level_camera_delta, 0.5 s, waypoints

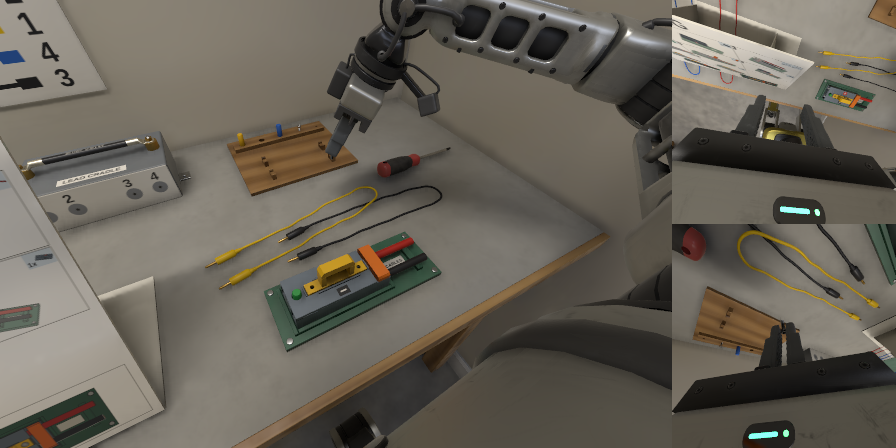R -2 253 410, -40 91 9, -19 1 -98, 8. L -261 30 132, 0 100 0, 86 0 51, 50. Base. Head -30 47. Camera 372, 0 73 68, 100 0 0

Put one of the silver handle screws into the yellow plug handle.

R534509330499428499492 L500500500500500500500 B500500500 E500500
